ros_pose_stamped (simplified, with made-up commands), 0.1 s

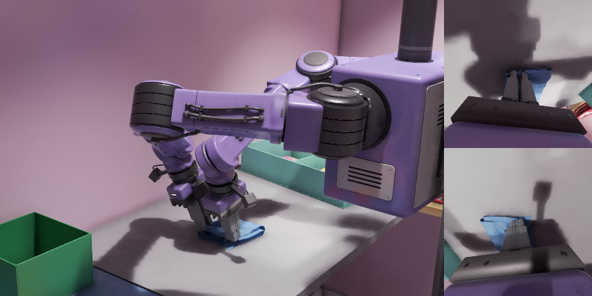R 390 95 30, 1 -30 -95, 3 95 -30, 3. L 480 92 30, -18 -30 -94, -2 -95 31, 9. Base. Camera -424 1126 625, 61 -74 -29, -77 -64 2
right_pose: {position: {x: 0.3903, y: 0.0954, z: 0.0299}, orientation: {x: 0.014, y: 0.988, z: -0.151, w: 0.007}}
right_gripper: {position: 0.0028}
left_pose: {position: {x: 0.4804, y: 0.0925, z: 0.0304}, orientation: {x: 0.983, y: -0.024, z: -0.087, w: 0.157}}
left_gripper: {position: 0.0092}
base: {forward: 0.0000, left: 0.0000, turn_left: 0.000}

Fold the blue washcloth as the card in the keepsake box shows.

right_pose: {position: {x: 0.3900, y: 0.1008, z: 0.0282}, orientation: {x: 0.014, y: 0.988, z: -0.151, w: 0.007}}
right_gripper: {position: 0.0149}
left_pose: {position: {x: 0.4798, y: 0.0984, z: 0.0286}, orientation: {x: 0.983, y: -0.024, z: -0.088, w: 0.157}}
left_gripper: {position: 0.0151}
